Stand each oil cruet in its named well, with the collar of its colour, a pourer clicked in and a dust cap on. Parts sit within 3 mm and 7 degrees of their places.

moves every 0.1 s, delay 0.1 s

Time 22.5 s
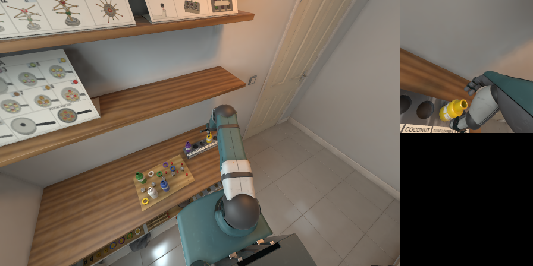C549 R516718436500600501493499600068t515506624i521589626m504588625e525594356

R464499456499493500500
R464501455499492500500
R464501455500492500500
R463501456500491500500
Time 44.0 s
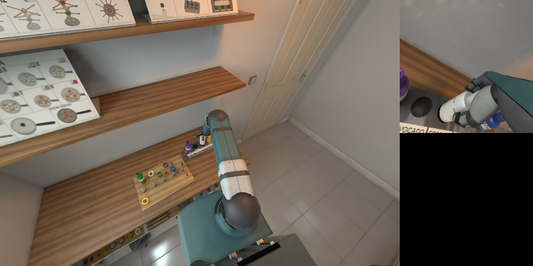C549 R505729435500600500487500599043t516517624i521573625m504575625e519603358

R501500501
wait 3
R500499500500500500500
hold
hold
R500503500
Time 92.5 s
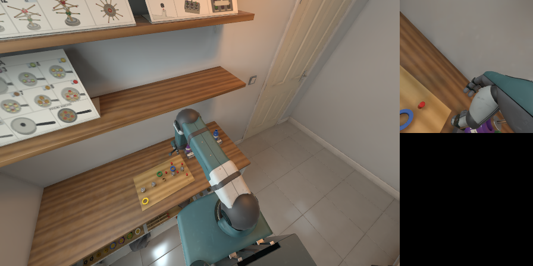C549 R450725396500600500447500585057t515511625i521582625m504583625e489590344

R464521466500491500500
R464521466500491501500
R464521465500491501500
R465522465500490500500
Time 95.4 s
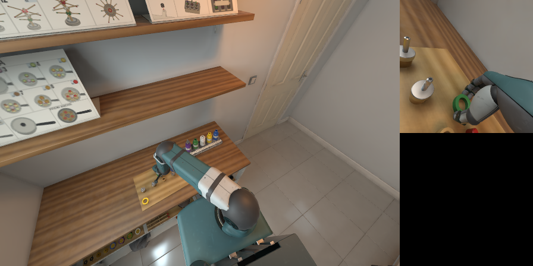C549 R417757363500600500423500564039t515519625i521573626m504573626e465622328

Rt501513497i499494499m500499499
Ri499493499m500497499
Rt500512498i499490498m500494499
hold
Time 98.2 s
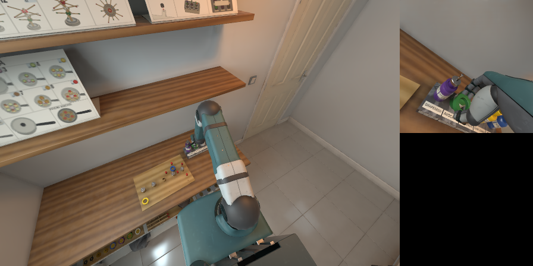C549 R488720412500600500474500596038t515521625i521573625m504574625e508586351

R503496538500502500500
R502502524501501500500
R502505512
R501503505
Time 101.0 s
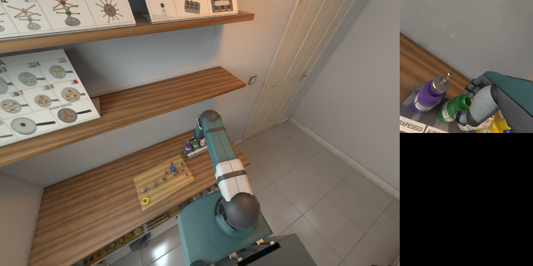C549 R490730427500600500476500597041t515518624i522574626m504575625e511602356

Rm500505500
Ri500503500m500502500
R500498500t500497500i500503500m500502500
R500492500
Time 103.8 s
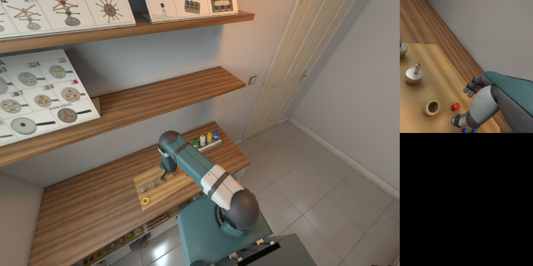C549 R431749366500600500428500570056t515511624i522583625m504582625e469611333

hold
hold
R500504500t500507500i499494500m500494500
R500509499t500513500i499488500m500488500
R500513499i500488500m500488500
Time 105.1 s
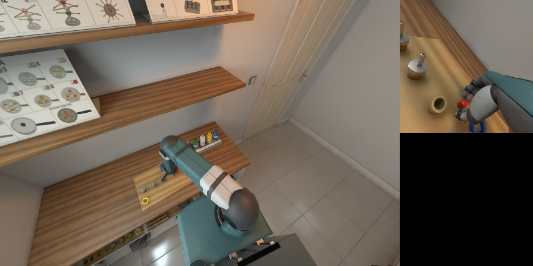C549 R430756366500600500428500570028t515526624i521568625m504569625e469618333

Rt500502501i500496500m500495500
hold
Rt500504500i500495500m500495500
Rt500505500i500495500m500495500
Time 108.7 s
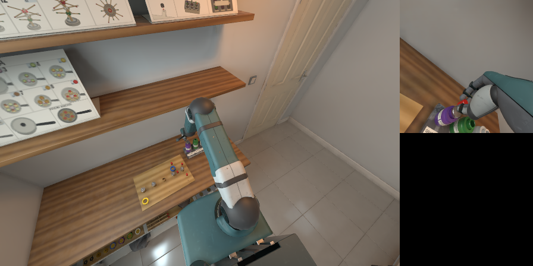C549 R471706415500600500464500593008t516535624i521557625m504558625e501579345

R508508508
R503508503
R501504501
R501501501
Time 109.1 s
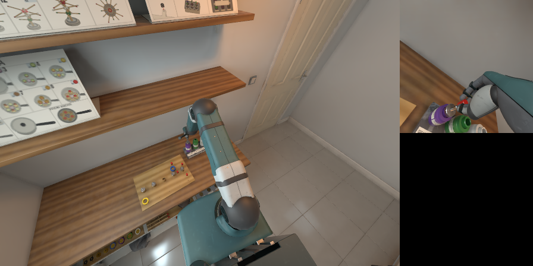C549 R474708418500600500466500594008t516535624i521557625m504558625e504581347

hold
hold
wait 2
R500503500
R500506500
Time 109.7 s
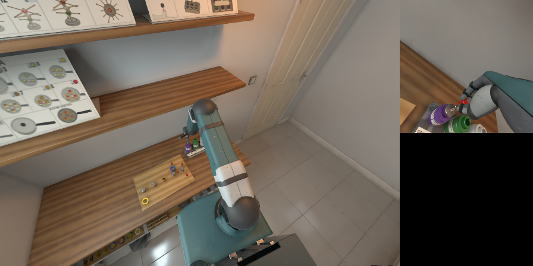C549 R474708418500600500466500594008t516535624i521557625m504558625e504582348

R500508500
R500508500
R500510500
R500511499
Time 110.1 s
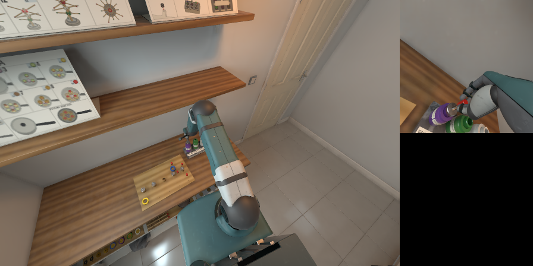C549 R474711418500600500466500594008t516535624i521557625m504558625e503584349

R500511499
R500508500
R500505500
hold
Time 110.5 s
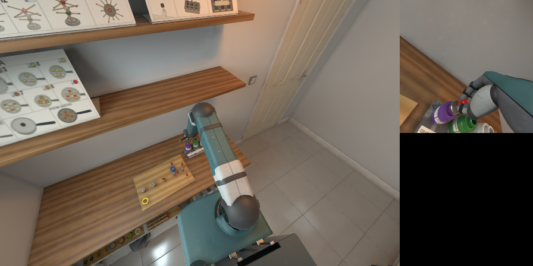C549 R474716418500600500466500594008t516535624i521557625m504558625e503587350

hold
Rt500506498i499497499
R500499500t500502500i500499500m500499500
Rt500499500i500501500m500501500
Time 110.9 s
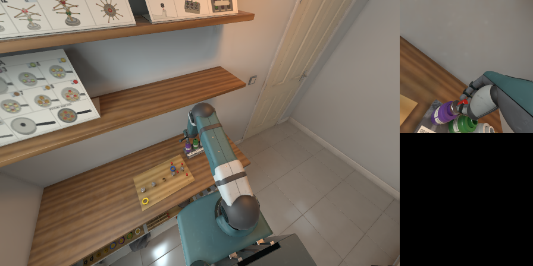C549 R474716418500600500466500594008t516535624i521558625m504558625e503588350

Rt500497500i500503500m500503500
Rt500495500i500505500m500505500
hold
Rt500498500m500504500
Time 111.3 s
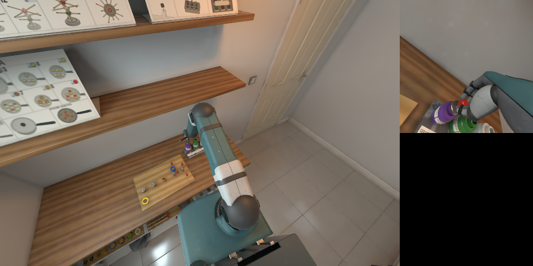C549 R474716418500600500466500594016t515531624i521562625m504562626e503588350

R501499500t500496500i500505500m500506500
R501492500t500488500i500513500m500513500
R499485499
R492481492500498500500
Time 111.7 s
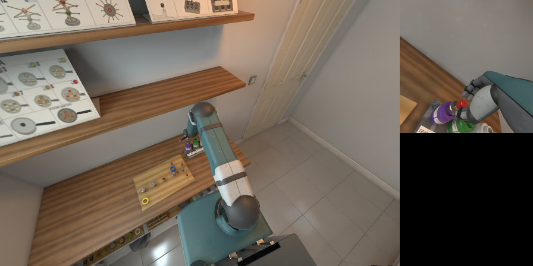C549 R474714418500600500466500594033t515523625i521571625m504572626e503587349

R484483483500496500500
R475492472500493500500
R468503464500491500500
R464510461500490500500
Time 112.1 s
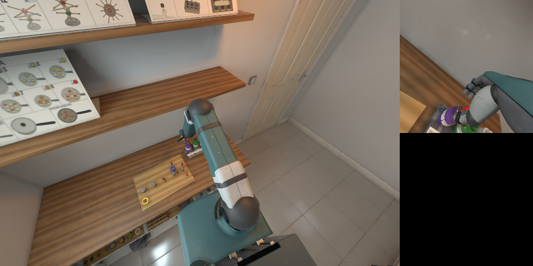C549 R466709409500600501459500591043t515518625i521576625m504576626e500580345

R464514460499491500500
R464515460499490500500
R463514460500490500500
R463514460500490500500
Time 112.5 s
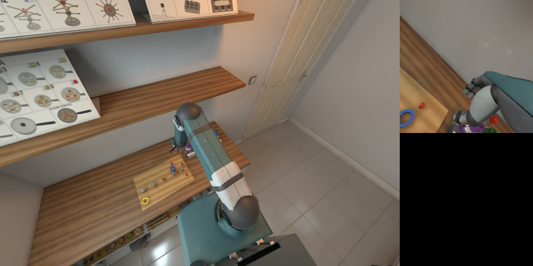C549 R451714393500600500446500584043t515518625i521576625m504576626e490581341

R463515460500490500500
R464515459500490500500
R464514459500489500500
R464514459500489500500
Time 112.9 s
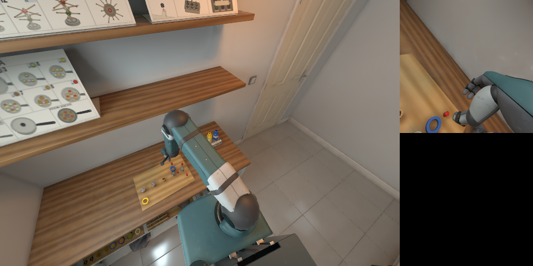C549 R437721376500600500434500575043t515518625i521576625m504576626e480585335

R463514460500490501500
R463515459499490501500
R463514460500489500500
R464514459500489500500
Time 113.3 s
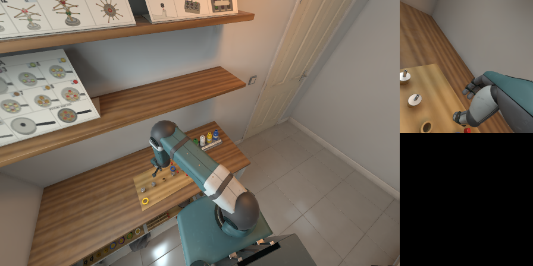C549 R421727359500600500423500564043t515518625i521576625m504576626e469590327

R464514459500489500500
R465514459500490500500
R465515460500490501500
R466516462500491501500
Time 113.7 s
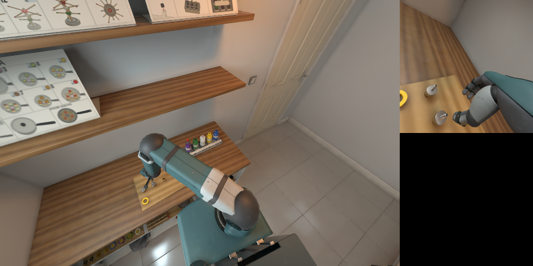C549 R406733343500600500414500550043t515518625i521576625m504576626e460596318

R469517465500491500500
R479517475500494500500
R489514486
R496508494500499501500
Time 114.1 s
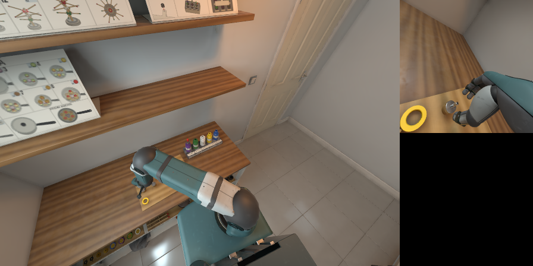C549 R396740331501600500409500541043t515518625i521576625m504576626e454605310

hold
hold
hold
hold
R500506500
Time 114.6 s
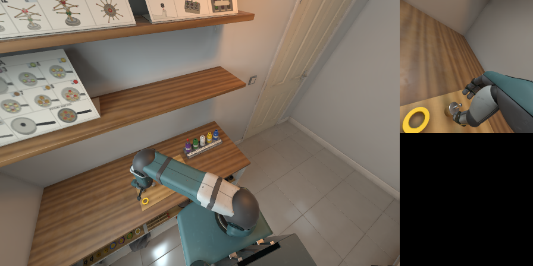C549 R395742330500600500408500540043t515518625i521576625m504576626e453607309

R499513501
R500521501
R500524501
R500520500
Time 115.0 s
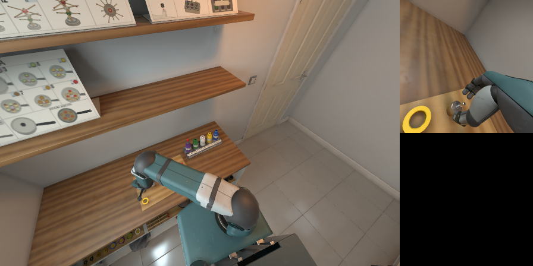C549 R395747330500600500408500540043t515518625i521576625m504576626e453612309

R500513500
hold
hold
hold
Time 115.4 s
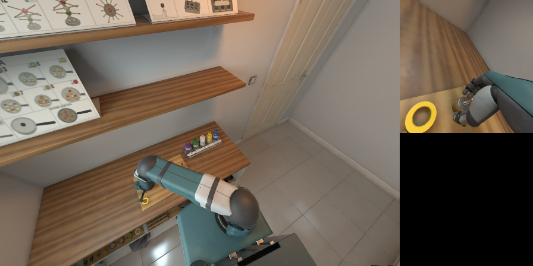C549 R395753330500600500408500540043t515518625i521576625m504576626e453618309

hold
Rt500513500i500488500m500487500
hold
Rt500512500i500488500m500488500
Rt500504499i500499499m501499499
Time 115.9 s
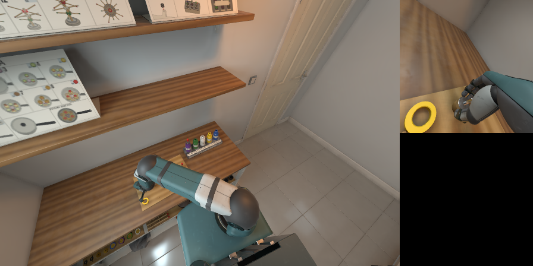C549 R395753330500600500408500540027t515526625i521568626m504567626e453618309

R501501500t501510497i499496498m501498498
Rt501516495i499493497m501497497
R500500500i499492498m500495498
Rt501516496i499490498m500493498
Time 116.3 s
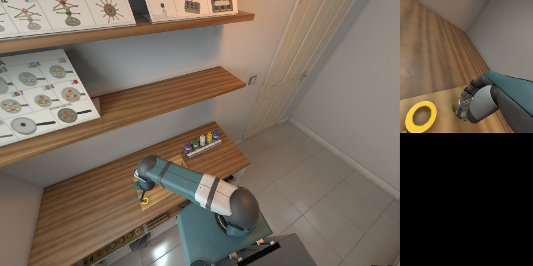C549 R395753330500600500408500540025t516527624i521567625m504567626e453619309

Rt501515496
Ri500489497
hold
R500496500
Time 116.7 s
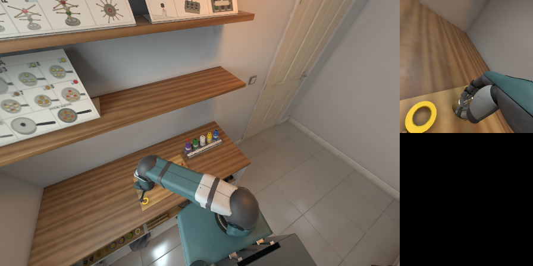C549 R395753330500600500408500540024t516527624i521567625m504567626e453618309

R500488500499501500500
R503476502
R507463505500501500500
R517459511500503500500
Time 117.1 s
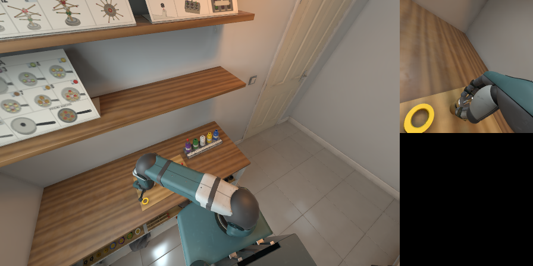C549 R395748331500600500409500541024t516527624i522566625m504567626e453613309

R529465519500506499500
R538475525500508499500
R543483529500509499500
R546489531500510500500
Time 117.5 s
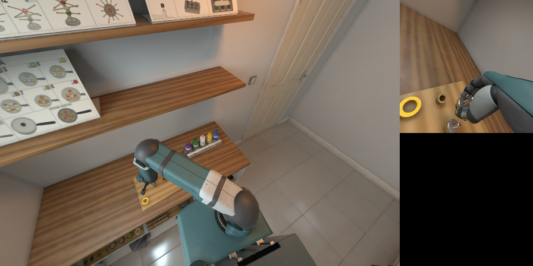C549 R406733338500600500412500548024t516527624i522566625m504567626e457597314

R546491531500511500500
R546492532500511499500
R547492532500512499500
R547491532500512500500
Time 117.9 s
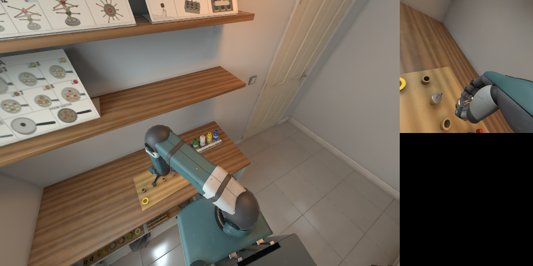C549 R425729350500600500421500561024t516527624i522566625m504567626e466590324

R548492532500512499500
R547492532500512499500
R547492532500513500500
R547491532500513500500
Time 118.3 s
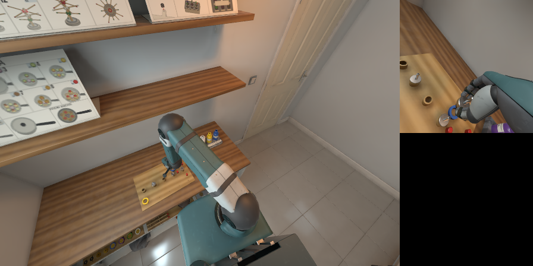C549 R444725363500600500433500574024t516527624i522566625m504567626e477586333

R548491532500513499500
R548492532500512499500
R547492532500513500500
R545492534500513500500
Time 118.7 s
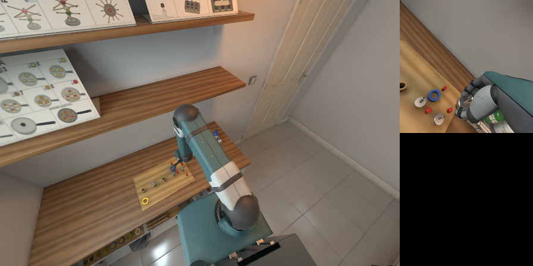C549 R464721376500600499448500586024t516527624i522566625m504567626e490582341

R542491538500512499500
R537491544501510499500
R530492548501509499500
R523492550500508500500
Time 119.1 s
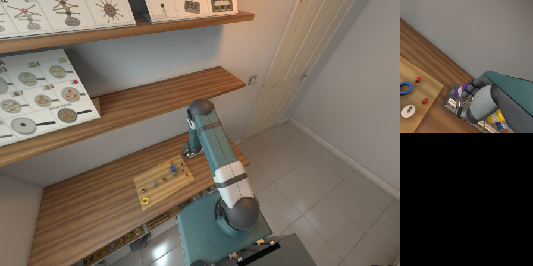C549 R480718392500600500464500593024t516527624i522566625m504567626e502580346

R517492553500507500500
R512494553500505500500
R509496552501504500500
R507499542501503500500
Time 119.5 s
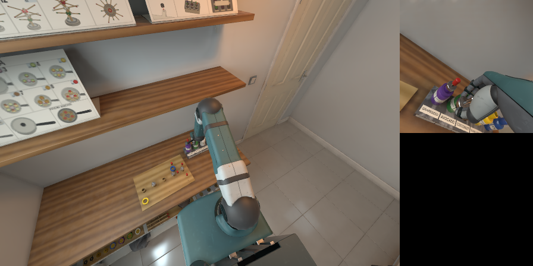C549 R488715414500600499474501597024t516527624i522566625m504567626e509583350

R505504525
R503506512
R501504505
R500501502
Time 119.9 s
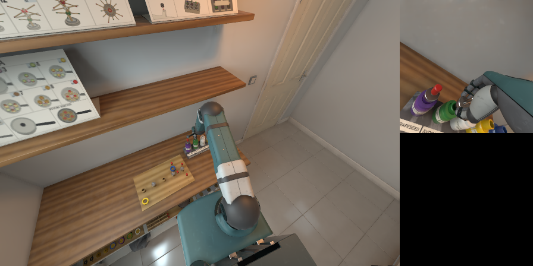C549 R490716426500600499477501597024t516527624i522566625m504567626e511589353

R500500501
hold
hold
R500500500500500500500
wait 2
R500502499
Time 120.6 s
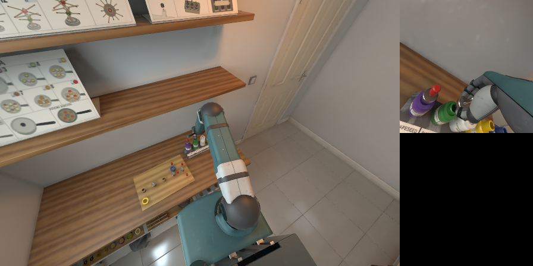C549 R490716427500600500477500597024t516527624i522566625m504567626e511590353

R500505498
R500507499
R500508500
R500510500
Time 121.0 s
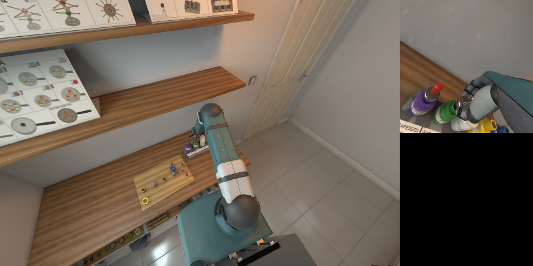C549 R490719427500600500477500597024t516527624i522566625m504567626e511591354

R500511499
R500510500
R500508500
hold
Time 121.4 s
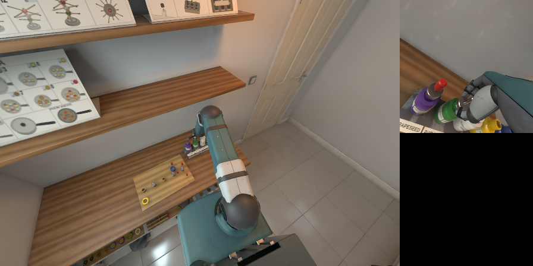C549 R490723426500600500477500597024t516527624i522566625m504567626e511595354

hold
hold
R500503500t501519495i499489497m500493498
R500505500t502525491i499485495m500491496
R500507499t502526491i499484495
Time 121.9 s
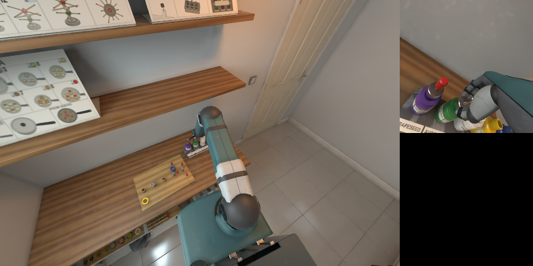C549 R489724427500600500477500597024t515527624i522566625m504567626e511596355

R500509500m501491497
R500510500
R501511499
hold
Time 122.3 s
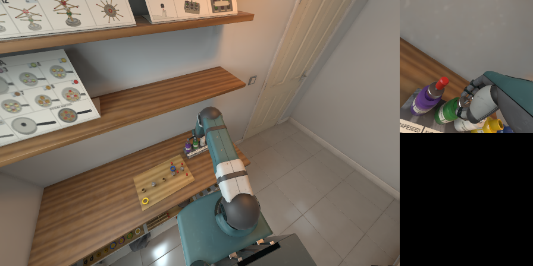C549 R489725427500600501477499597023t515528624i522566625m504566625e511597356

R500509499
R500505499
R500501499
R500501499
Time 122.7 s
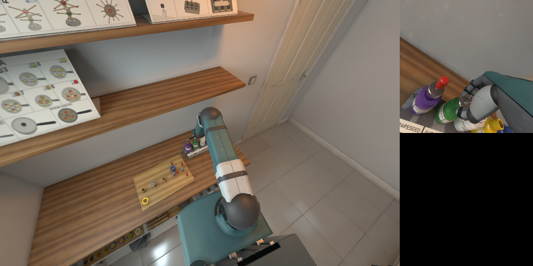C549 R489724427500600500477500597023t515528624i522566625m504566625e511597356

R500501499
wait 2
R500501500t502519494i499488496m500493497
R500500500t500507498i499496499m500497499
Rt500499500i500501500m500501500
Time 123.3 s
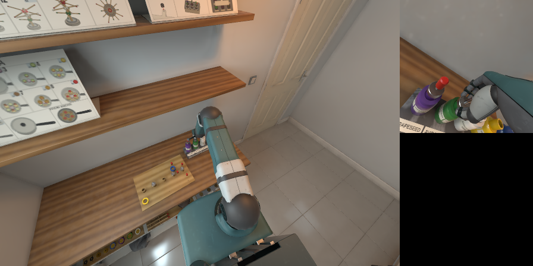C549 R490724427500600500477500597024t515528624i522566625m504567625e511596355

Rt500497500i500503500m500503500
Rt500496500i500505500m500505500
Rt500493500i500507500m500507500
Rt500495500i499505500m501504500
